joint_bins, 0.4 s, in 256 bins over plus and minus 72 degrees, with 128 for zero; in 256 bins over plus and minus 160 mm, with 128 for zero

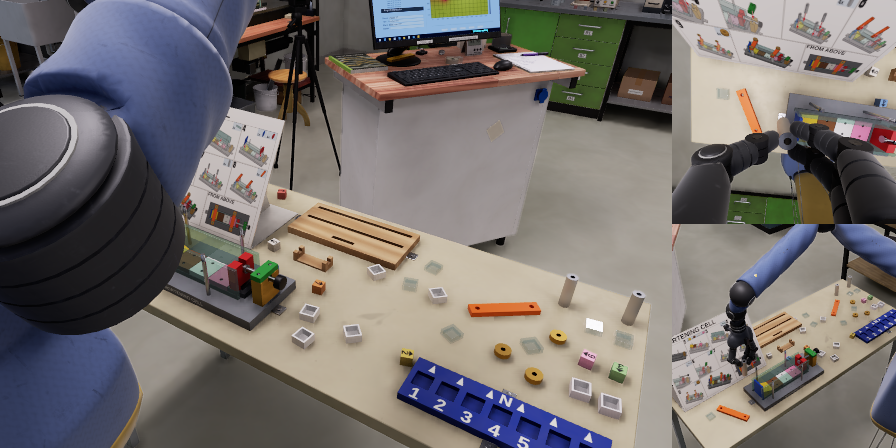R joints 114 -4 -116 91 -64 24 -77, 712 210 237, 0 -3 -100, -16 -99 3, 10, tips 0 -16 175, 15 16 178, -15 16 177. Torso joints 786. Base. Camera -160 -498 727, 81 24 -53, 29 -96 2

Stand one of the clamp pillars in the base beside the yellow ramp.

131 137 121 138 134 124 100 0 128 128 128 128 128 128 128 128 128 128 128 128 128
